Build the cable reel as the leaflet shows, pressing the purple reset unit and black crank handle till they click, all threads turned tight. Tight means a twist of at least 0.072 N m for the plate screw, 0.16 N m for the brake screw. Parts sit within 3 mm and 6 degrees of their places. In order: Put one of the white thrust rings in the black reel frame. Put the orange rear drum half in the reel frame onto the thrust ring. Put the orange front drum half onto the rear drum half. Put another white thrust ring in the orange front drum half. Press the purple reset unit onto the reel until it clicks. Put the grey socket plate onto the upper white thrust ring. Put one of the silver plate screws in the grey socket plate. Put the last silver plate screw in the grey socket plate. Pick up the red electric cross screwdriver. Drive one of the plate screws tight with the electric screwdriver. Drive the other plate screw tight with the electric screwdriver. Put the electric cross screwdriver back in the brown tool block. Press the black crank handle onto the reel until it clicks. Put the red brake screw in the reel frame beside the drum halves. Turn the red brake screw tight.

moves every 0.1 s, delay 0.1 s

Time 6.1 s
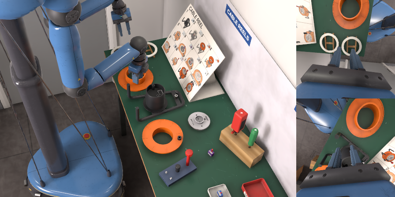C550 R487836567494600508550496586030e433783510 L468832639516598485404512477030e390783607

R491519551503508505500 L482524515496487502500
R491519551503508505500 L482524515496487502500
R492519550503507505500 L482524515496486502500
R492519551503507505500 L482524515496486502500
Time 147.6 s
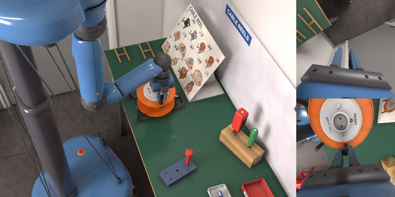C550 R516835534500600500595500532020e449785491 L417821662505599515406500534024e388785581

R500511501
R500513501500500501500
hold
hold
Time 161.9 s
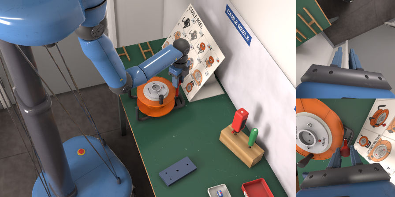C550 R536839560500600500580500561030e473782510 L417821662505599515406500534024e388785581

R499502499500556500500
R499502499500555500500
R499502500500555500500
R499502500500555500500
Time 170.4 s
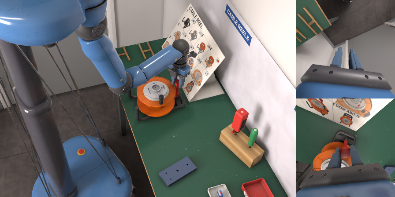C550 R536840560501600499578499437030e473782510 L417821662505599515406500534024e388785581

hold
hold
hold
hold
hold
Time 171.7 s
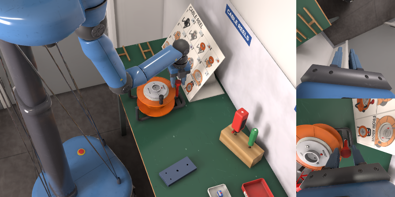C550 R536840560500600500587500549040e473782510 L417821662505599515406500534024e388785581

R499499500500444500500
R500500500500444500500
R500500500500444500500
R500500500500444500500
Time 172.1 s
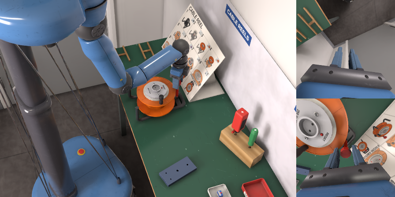C550 R536840560500600500521500598040e473782510 L417821662505599515406500534024e388785581

R500500500500444500500
R500500500500444500500
R500499500500444501500
R500499499500445500500
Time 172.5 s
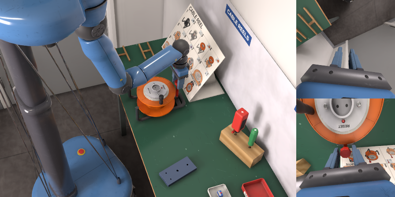C550 R536840561500600500441500581040e473782510 L417821662505599515406500534024e388785581

R500500499500444500500
R499500500500444500500
R500500500500444500500
R500500500500444500500
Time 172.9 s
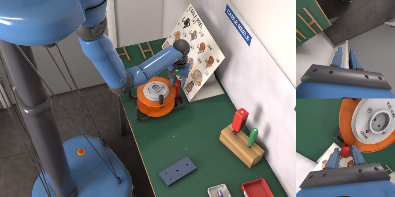C550 R536840560500600500400500509040e473782510 L417821662505599515406500534024e388785581

R500500500500444500500
R500499500500444500500
R500499500500444500500
R500500500500445500500
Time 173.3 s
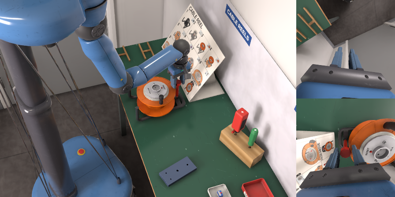C550 R536840560499600500427499431040e474782510 L417821662505599515406500534024e388785581

R500500500500445500500
R500500500500444500500
R500499500500448500500
R500500500501467500500
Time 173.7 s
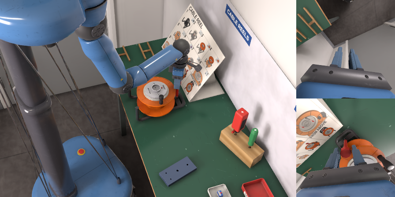C550 R536840560500600499500499400040e474782511 L417821662505599515406500534024e388785581

hold
hold
hold
R500499500500500500460
hold
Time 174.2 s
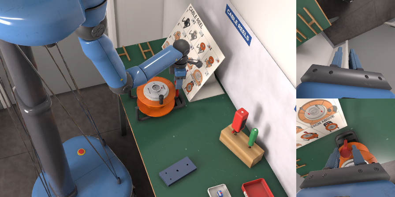C550 R536840560500600500511500401040e473782510 L417821662505599515406500534024e388785581

hold
hold
hold
hold
R500500500500513500500
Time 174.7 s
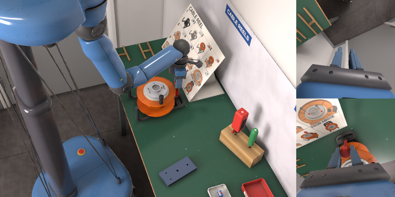C550 R536840560500600500511500401030e474782510 L417821662505599515406500534024e388785581

R500500500500535500500
R500500500500551500500
R499500500499555500500
R499500500499556500500
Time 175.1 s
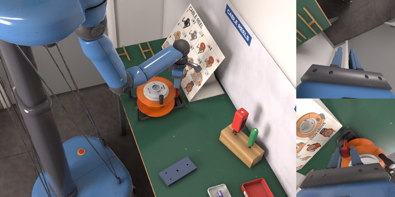C550 R536840560500600500456500410030e473782510 L417821662505599515406500534024e388785581

R499500500499556500500
R499500500499556500500
R499500500500556501500
R500500500500556501500
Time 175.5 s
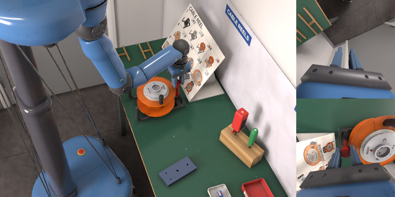C550 R536840560500600500404500473030e473782510 L417821662505599515406500534024e388785581

R499500500500556501500
R499500500500556501500
R499500500500556501500
R499500500500556501500
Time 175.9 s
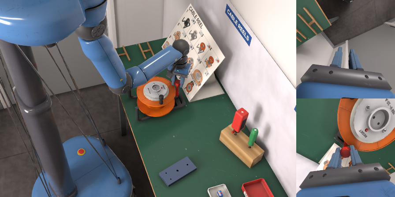C550 R536840560500600500416500554030e473782510 L417821662505599515406500534024e388785581

R499500500500556501500
R500500500500556500500
R500500500501556500500
R500500500501556500500
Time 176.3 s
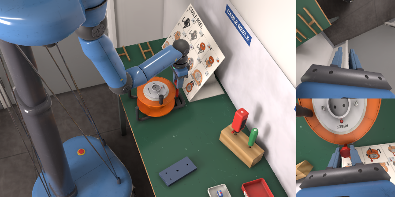C550 R536840560500600500485500599030e473782510 L417821662505599515406500534024e388785581

R500500500500556500500
R500500500500556500500
R500500500500556500500
R500500500500556500500
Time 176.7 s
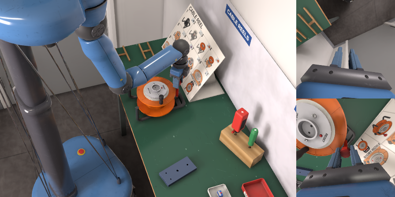C550 R536840560500600500564500577030e473782510 L417821662505599515406500534024e388785581

R499500500500556500500
R499500500500556500500
R500500500500556500500
R500500500500555500500
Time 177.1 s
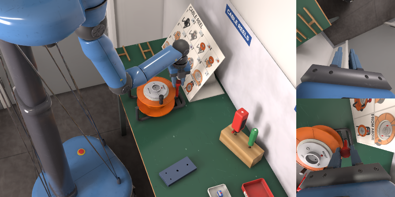C550 R536840560500600500600500503030e473782510 L417821662505599515406500534024e388785581

R500500500500555500500
R500500500500544500500
R500500500500521500500
hold
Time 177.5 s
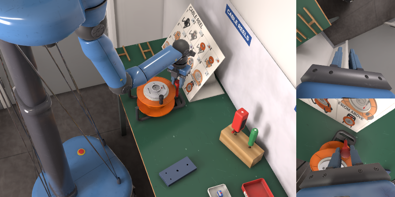C550 R536840560500600500579500438030e473782510 L417821662505599515406500534024e388785581

hold
R500500500500500500510
hold
hold
hold
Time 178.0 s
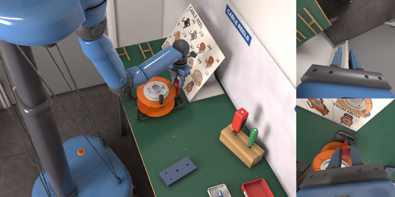C550 R536840560500600500578500437040e473782510 L417821662505599515406500534024e388785581

R500500500500496500500
R500500500500477500500
R500500500500456500500
R499500500500446500500
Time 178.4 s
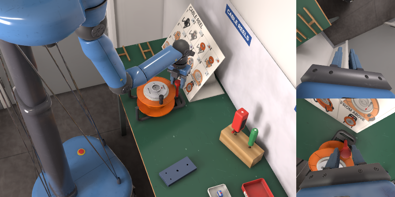C550 R536840560500600500595500467040e473782510 L417821662505599515406500534024e388785581

R499500500500444500500
R500499500500444500500
R500499500500444500500
R500500500500445500500
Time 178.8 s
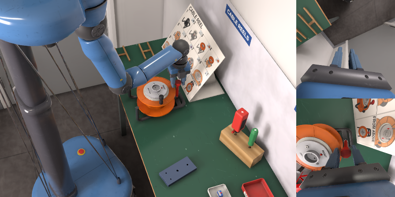C550 R536840561500600500587500549040e473782510 L417821662505599515406500534024e388785581

R500500499500445500500
R500500499500444500500
R500500500500444500500
R500500500500444500500
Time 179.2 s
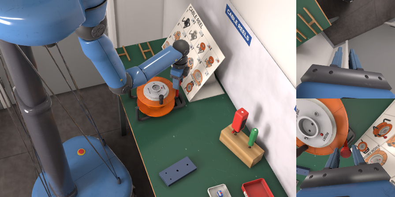C550 R536840560500600500521500598040e473782510 L417821662505599515406500534024e388785581

R500499500500444500500
R500499500500444500500
R500500500500444500500
R500500500500445500500
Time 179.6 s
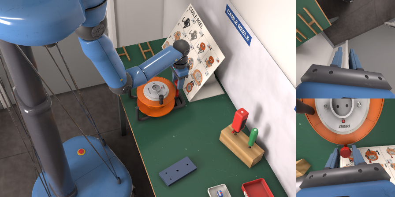C550 R536840560500600500441500581040e473782510 L417821662505599515406500534024e388785581

R500500500500445500500
R500500500500444500500
R500500500500444500500
R500499500500444500500
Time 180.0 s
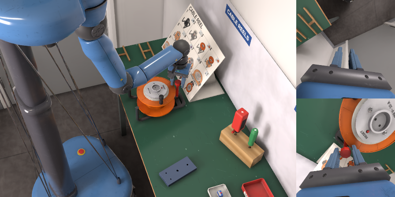C550 R536840560499600500400499510040e474782510 L417821662505599515406500534024e388785581

R500499500500444500500
R500500500500444500500
R500500500500444500500
R500500500501444500500
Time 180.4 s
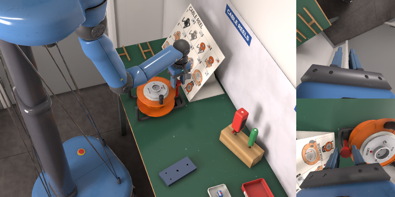C550 R536840560499600499427499432040e474782511 L417821662505599515406500534024e388785581

R500499500501444500500
R499500499500444500500
R499500499500448499500
R500500500500468500500
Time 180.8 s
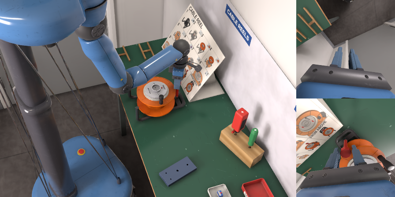C550 R536840560500600500501500400040e473782510 L417821662505599515406500534024e388785581

R500499500500489500500
hold
R500500500
R500500500500500500460
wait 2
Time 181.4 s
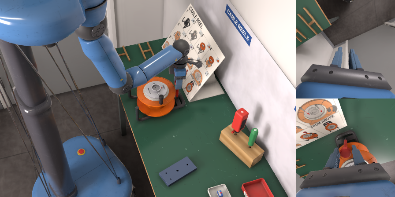C550 R536840560500600500511500401040e473782510 L417821662505599515406500534024e388785581

hold
hold
hold
R500500500500504500500
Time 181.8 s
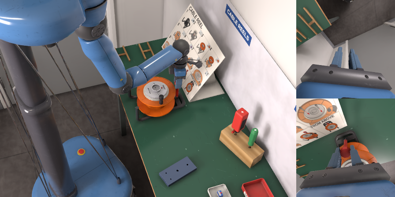C550 R536840560500600500511500401030e473782510 L417821662505599515406500534024e388785581

R500500500500524500500
R500500500500545500500
R500500500500553500500
R500500500500555500500
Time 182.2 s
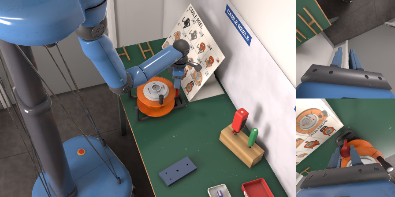C550 R536840560500600500466500406030e473782510 L417821662505599515406500534024e388785581

R500500500500556500500
R500500499500556500500
R500500499500556500500
R500500499499556500500
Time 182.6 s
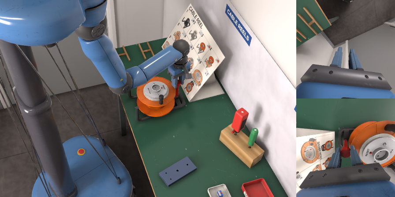C550 R536840561500600501407500463030e473782510 L417821662505599515406500534024e388785581

R500500499499556500500
R500500500500556500500
R499500500500556500500
R499500499500556500500
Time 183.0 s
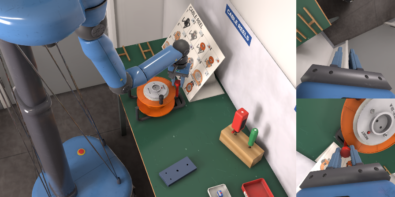C550 R536840561500600500411500545030e473782510 L417821662505599515406500534024e388785581

R499500499500556500500
R499500500500556500500
R499500500500556500500
R499500500500556500500
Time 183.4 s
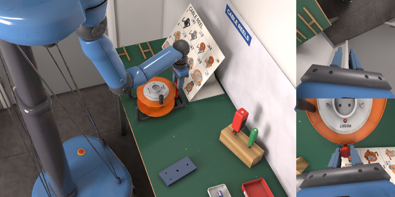C550 R536840560500600500474500597030e473782510 L417821662505599515406500534024e388785581

R499500500500556500500
R499500500500556500500
R499500500500556501500
R499500500500556501500
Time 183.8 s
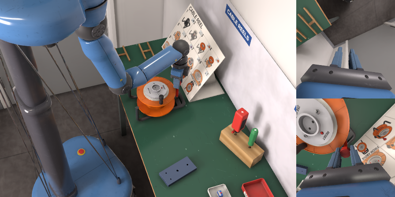C550 R536840560501600500555499583030e473782510 L417821662505599515406500534024e388785581

R499500500500556500500
R499500500500556500500
R499500500500556501500
R499500500500556501500
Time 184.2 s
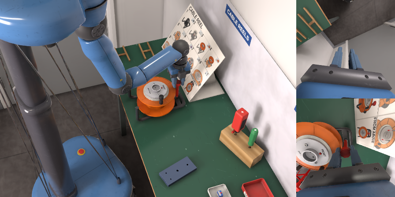C550 R536840560501600500599499513030e473782510 L417821662505599515406500534024e388785581

R499500500500555500500
R500500500500552501500
R500500500500533501500
hold
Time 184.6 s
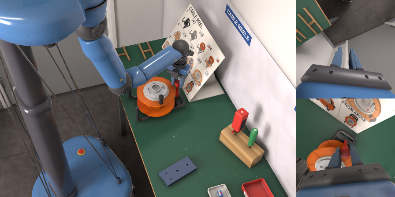C550 R536840560500600500580500440030e473782510 L417821662505599515406500534024e388785581

hold
hold
R500500500500500500510
hold
hold
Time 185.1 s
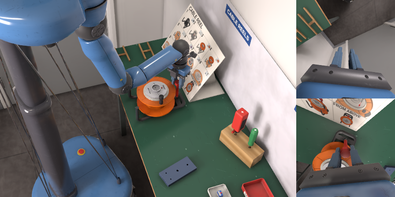C550 R536840560501600500578499437031e473782510 L417821662505599515406500534024e388785581

hold
R500500500500487500500
R500500500500464500500
R500500500500448500500
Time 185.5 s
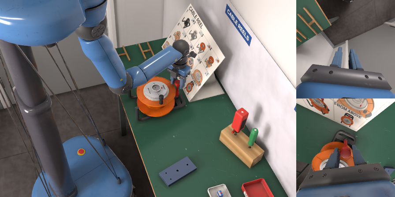C550 R536840560500600500587499450040e473782510 L417821662505599515406500534024e388785581

R500500500500443500500
R500499500500443500500
R500499500500443500500
R499500500500442500500
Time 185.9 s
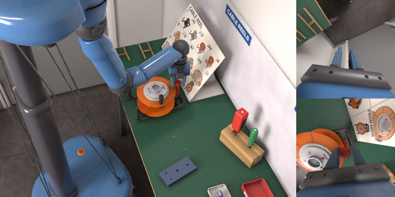C550 R536840560501600500595499532040e473782510 L417821662505599515406500534024e388785581

R499500500500442500500
R500500500500442500500
R500500500500443500500
R500500500500443500500
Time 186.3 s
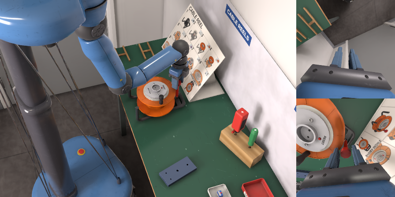C550 R536841560501600500536499593040e473782510 L417821662505599515406500534024e388785581

R500499500500442500500
R500499500499442500500
R500500500499442500500
R500500500500443500500
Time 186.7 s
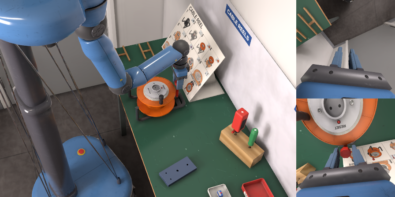C550 R536840560500600500452500588040e473782510 L417821662505599515406500534024e388785581

R500500500500442500500
R500500499500442500500
R500500500500443500500
R500499500500456500500
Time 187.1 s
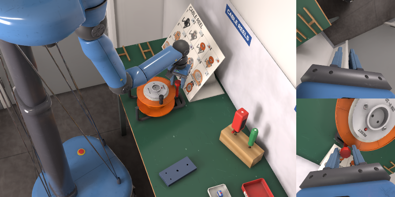C550 R536841560500600500402500519040e473782510 L417821662505599515406500534024e388785581

R500499500500478500500
hold
hold
R500500500500501500492
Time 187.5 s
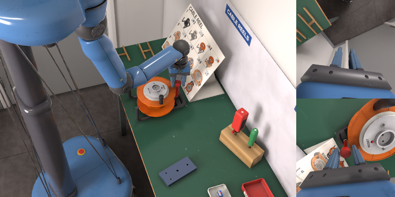C550 R536840560500600500401500489040e473782510 L417821662505599515406500534024e388785581

hold
hold
hold
hold
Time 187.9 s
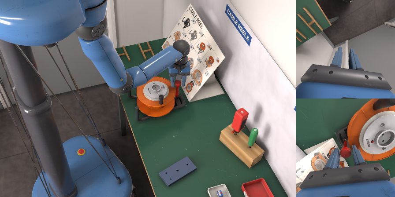C550 R536840560500600500401500490032e473782510 L417821662505599515406500534024e388785581

R500500500500500500492
hold
hold
R499500500500503500500
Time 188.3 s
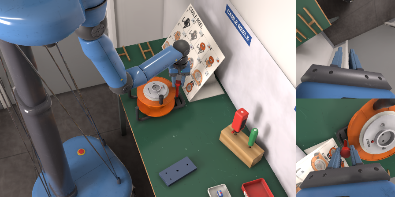C550 R536840560500600500401500490030e474782510 L417821662505599515406500534024e388785581

R500500500500520500492
R500500500500538500500
R500500500500545500500
R499500500500546500500
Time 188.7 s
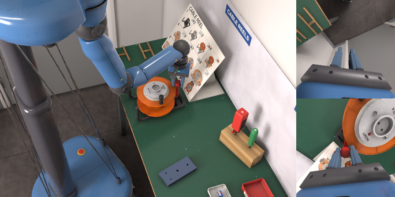C550 R536841560500600500407500536030e473782510 L417821662505599515406500534024e388785581

R499500500500547500500
R500499500500548500500
R500499500500548500500
R499499500500547500500
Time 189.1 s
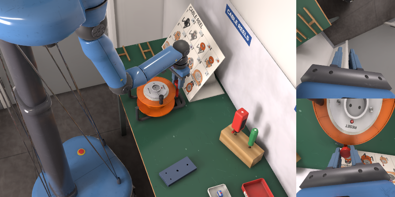C550 R536841560500600501453499588030e473782510 L417821662505599515406500534024e388785581

R499499500500547500500
R499499500500547500500
R499499500500547500500
R499499500500547501500
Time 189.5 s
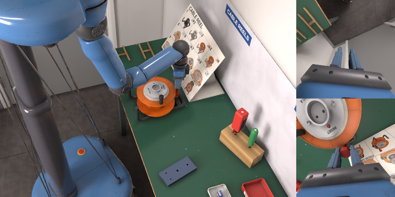C550 R536841560501600501522499597030e473782510 L417821662505599515406500534024e388785581

R499499500500547501500
R499499500499548500500
R499499500499548500500
R499499500500547501500
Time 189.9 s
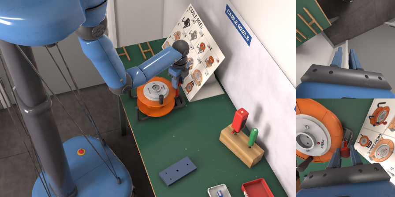C550 R536841560501600500581499559030e473782510 L417821662505599515406500534024e388785581

R499499500500548501500
R500499500500545500500
R500499500500529500500
hold
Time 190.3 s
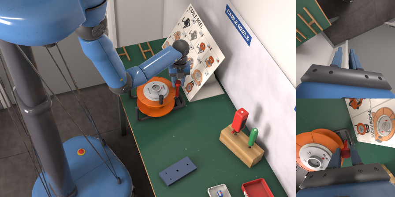C550 R536841561500600500600500505031e473782510 L417821662505599515406500534024e388785581

R500500499500503500500
hold
R500500499500501500510
hold
hold
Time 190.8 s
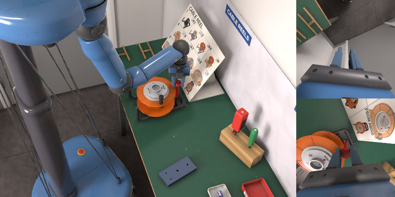C550 R536841561500600500600500503039e473782510 L417821662505599514406500534024e388785581

hold
R500497500
R499489500
R500480499
